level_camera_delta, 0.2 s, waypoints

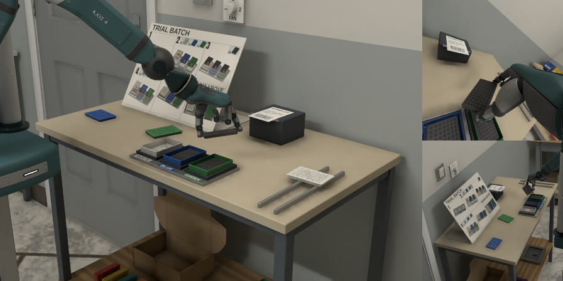R 22 480 1354, 15 97 19, 99 -16 0, 58, tips 15 -2 125, 15 96 127, 6 45 63. Base. Camera 581, 0 35 94, 100 0 0

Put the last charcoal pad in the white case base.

R473501516491486495485t500505501i500496501m500500500 B500500500
